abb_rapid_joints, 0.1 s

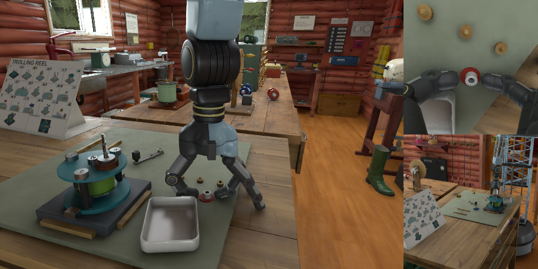R joints -1 78 -7 98 53 8 109, 637 -50 915, 0 0 -100, -95 -31 0, 31, tips 0 -29 157, 30 106 171, 0 26 159, -30 106 170. Torso joints 939. Camera 551 377 1223, 21 -91 -35, -97 -23 1
MoveAbsJ [-0.9,77.6,-6.6,97.7,52.8,7.9,108.8], vmax, fine, tool0;
g_MoveTo 31.4;
Set_thumb [0.0,-29.1,157.2];
Set_index [30.3,106.1,170.8];
Set_middle [0.0,25.6,159.4];
Set_ring [-30.3,106.4,170.1];
Set_torso [939.1];

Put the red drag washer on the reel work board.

MoveAbsJ [-1.0,76.6,-6.8,98.6,52.8,8.1,108.8], vmax, fine, tool0;
g_MoveTo 33.5;
Set_thumb [0.0,-30.1,157.6];
Set_index [30.3,115.6,163.8];
Set_middle [0.0,26.8,159.9];
Set_ring [-30.3,115.2,163.7];
